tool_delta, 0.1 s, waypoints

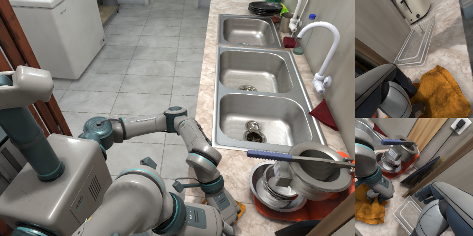R 45 513 176, -1 100 -1, 100 1 3, 93, tips 15 -10 122, 21 103 119, 4 105 123, -13 105 119, -28 102 98. L 113 701 262, -1 100 -1, -55 0 84, 7, tips 19 -26 121, 21 -48 119, 4 -47 123, -13 -48 120, -27 -50 106. Camera 725, 0 71 71, 100 0 0

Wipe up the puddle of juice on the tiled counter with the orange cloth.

R501501500 L515517503500500500493t500467486i498517492m501510494r500500500l500500500
